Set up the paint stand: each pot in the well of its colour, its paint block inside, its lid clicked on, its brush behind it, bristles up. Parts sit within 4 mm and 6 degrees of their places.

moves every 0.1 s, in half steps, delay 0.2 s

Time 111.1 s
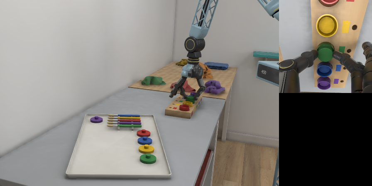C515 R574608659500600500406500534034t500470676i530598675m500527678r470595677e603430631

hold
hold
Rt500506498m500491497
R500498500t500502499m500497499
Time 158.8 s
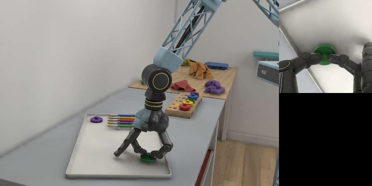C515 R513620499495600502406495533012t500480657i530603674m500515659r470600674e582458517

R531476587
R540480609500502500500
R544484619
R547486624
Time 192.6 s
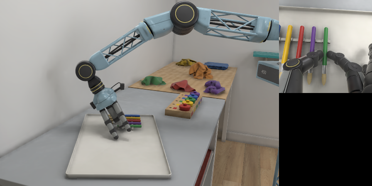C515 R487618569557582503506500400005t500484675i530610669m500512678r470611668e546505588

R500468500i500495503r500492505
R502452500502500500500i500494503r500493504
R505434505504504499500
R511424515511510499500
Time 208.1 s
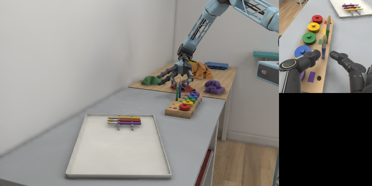C515 R562596690484556419402499519022t500476676i530624658m500521678r470623659e618472682

R438450468507462504500t500502500i500504496m500499500r500503497
R428476436507456504500m500498500r500503497
R420502409509452504500t500504499i500502498m500494498r500501499
R417520396509448506500t500499500i500505495m500501500r500504497
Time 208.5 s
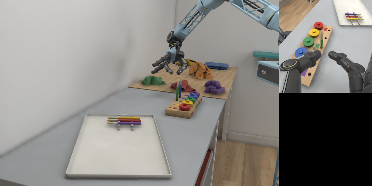C515 R552581691498560420400496500016t500478675i530620661m500517677r470621660e611468676

R421530391508446508500t500500501i500505496m500503501r500505496
R423532389508446510500r500504496
R423534389507446512500m500502501
R423532389507446512500i500504496r500502498e415520420
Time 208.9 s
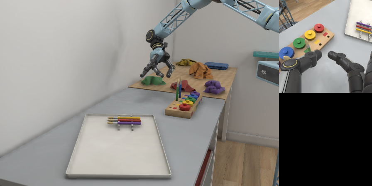C515 R536584671524565428407493463015t500479675i530619662m500517677r470623658e594470664

R423532389505446512500r500503497
R423534389505446512500i500503497
R425534390503446513500i500504496r500504496
R426532388501446513500
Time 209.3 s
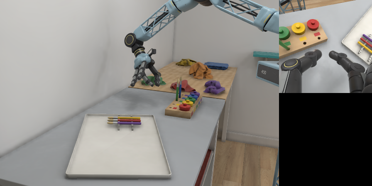C515 R520591648544570444430488430017t500478676i530622660m500519678r470622660e577475648

R426532388501446513500
R426534388498446514500
R426534388497446514500
R429534391497448512500
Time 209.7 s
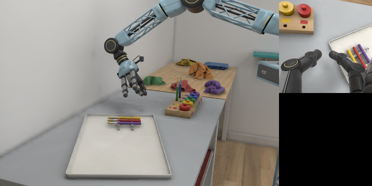C515 R505598626556575465464484408017t500479676i530622660m500519678r470622660e562484630

R435534401498460510500
R445532416498474508500
R464526445499488504500
R479520470500496502500
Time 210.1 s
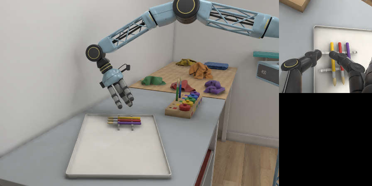C515 R490605603559579483500479402017t500479676i530622660m500519678r470622660e552496611

R492510490
hold
R500498500
hold
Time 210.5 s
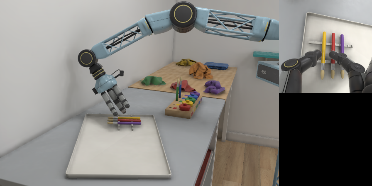C515 R485610595559580486506479402017t500479676i530622660m500519678r470622660e549504604

R500502500
R502512500
R502524500
R502532499
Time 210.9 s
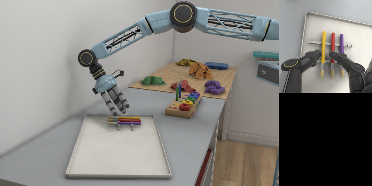C515 R484610595558580486506479402017t500479676i530622660m500519678r470622660e549504604

R500532498t500503500i500503497m500498500r500503497
R500526500t500506500m500495500
R500520500
Rt500506500m500495500
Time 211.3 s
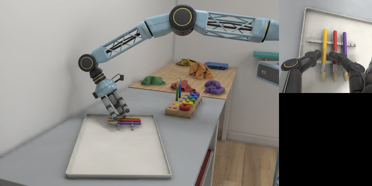C515 R485614595558580486506479402017t500479676i530622660m500519678r470622660e548508604

Rt500503500m500495500
Rt500503498i500503497m500496498
Rt500506497i500501499m500492496r500501499
Rt500508496i500496503m500488494r500496503
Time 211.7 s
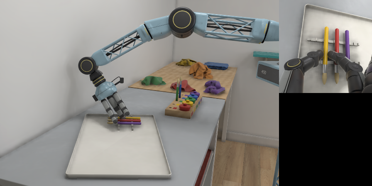C515 R485618595558580486506479402007t500484677i530621660m500515679r470621661e548510604

Ri500493505r500493505
R500500500t500508497i500493505r500493505
Ri500496503m500489496r500496503
hold
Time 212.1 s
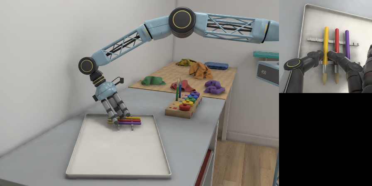C515 R485618595558580486506479402006t500484676i530611668m500514678r470611668e548510604

hold
R500494500i500500499r500500499
R502486500
R510474509
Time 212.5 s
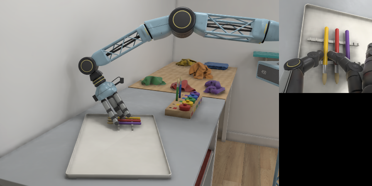C515 R485618595558580486506479402006t500484676i530609670m500514678r470609670e548510604

R520468518501502504500
R531468524501510511500
R536472530501518519500
R539476533503520521500
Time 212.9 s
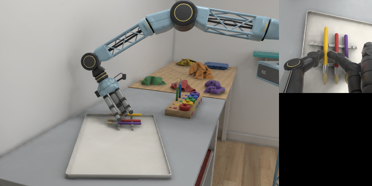C515 R488613597556581486505480402006t500485676i530602674m500514678r470602674e549503606

R541478533504522526500e558388562
R542480531505526528500
R545478534507530531500
R547478533508532533500
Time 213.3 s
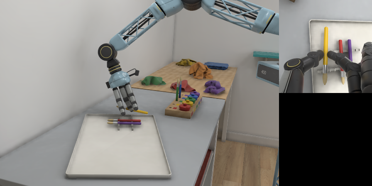C515 R496609603540590481493482402006t500485676i530602674m500514678r470602674e559479617

R551478536509534535500
R554478541513534536500
R557478542517536537500
R560478540521538538500
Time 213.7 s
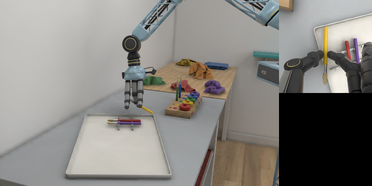C515 R505605611512597481474485405006t500485676i530602674m500514678r470602674e574456624

R556480539522536535500
R546484530520530528500
R535488524517524521500
R533488523518522519500
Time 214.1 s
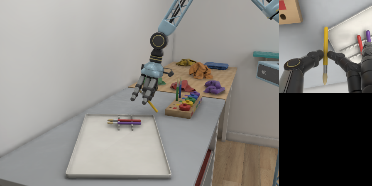C515 R516601619483598496453488412006t500485676i530602674m500514678r470602674e588436618

R532488521518522517500
R527490517517520515500
R523492516517518513500
R522492518517518513500
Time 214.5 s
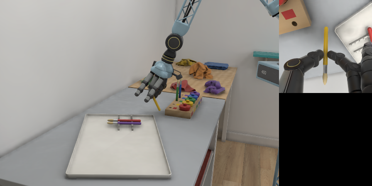C515 R523598624470595511440490420006t500485676i530602674m500514678r470602674e591428603

R523492516517518513500e485502414
R525492517518518511500
R528492520520520511500e482512411
R529492518524522512500e481520406
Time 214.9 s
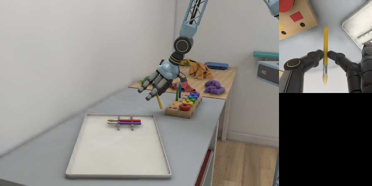C515 R528596629464590525431492428006t500485676i530602674m500514678r470602674e589427586

R530492520524524512500e480524410
R531492524526524513500e479530414
R535492525530528514500e473538411
R539492526534532513500e469552397
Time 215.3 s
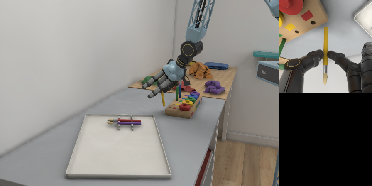C515 R535594634461581544421495439006t500485676i530602674m500514678r470602674e587429571

R543492532534532513500e462566389
R552496538534530511500e459578394
R552504540529526507500e461576420
R536516528518516503500e467560459
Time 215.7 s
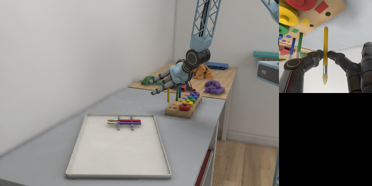C515 R545591641466565568410497457006t500485676i530602674m500514678r470602674e581438553

R519520515e474538487
hold
R500506500
hold
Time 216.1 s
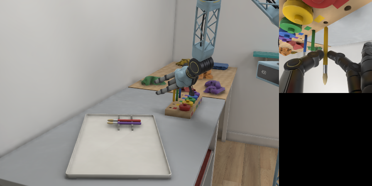C515 R552593647472557577406499466006t500485676i530602674m500514678r470602674e575449545

hold
hold
R502510500500500502500
R504520501
R504524501500500502500
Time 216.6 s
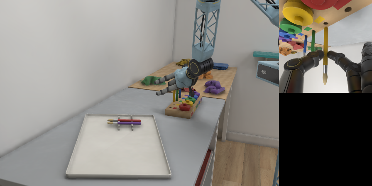C515 R551594647472557577406500466006t500485676i530602674m500514678r470602674e574450544

R502522500
R500520500
R500520500
R500520500
